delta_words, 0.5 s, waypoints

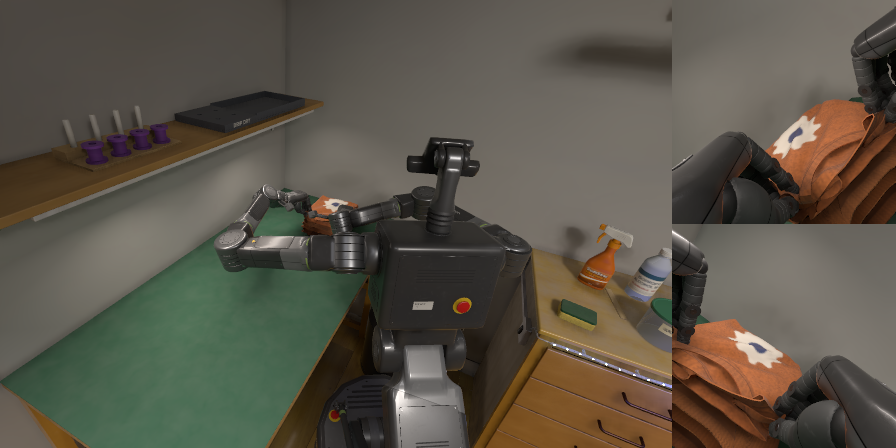R 79 690 1128, 4 88 48, 22 -48 85, 0, tips 16 42 125, 22 54 127, 4 49 126, -13 47 122, -28 49 109. L -60 688 1195, 38 87 30, -59 48 -65, 0, tips 16 -42 123, 23 -55 127, 2 -50 125, -12 -47 121, -28 -49 109. Base. Camera 776, 4 52 85, 100 -8 0

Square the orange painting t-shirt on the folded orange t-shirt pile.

R left 4 up 3 near 7 tipnear 4 ccw 4 tipleft 1 open 33t499480499i498517499m500521499r500522500l500521500 L left 3 up 3 near 7 tipnear 2 tipleft 2 open 34t499520501i499483499m503479501r500478500l500479500 B500500500
